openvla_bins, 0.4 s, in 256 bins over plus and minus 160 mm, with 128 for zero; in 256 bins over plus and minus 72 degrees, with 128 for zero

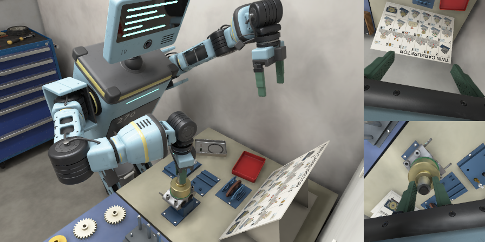R -4 187 899, -2 82 57, -30 -54 78, 32. L 271 -107 801, 21 91 37, 67 -41 62, 110. Base. Camera 833, 3 -82 -57

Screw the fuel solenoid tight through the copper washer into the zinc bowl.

128 128 128 128 129 129 0 128 128 128 128 128 128 255 128 128 128
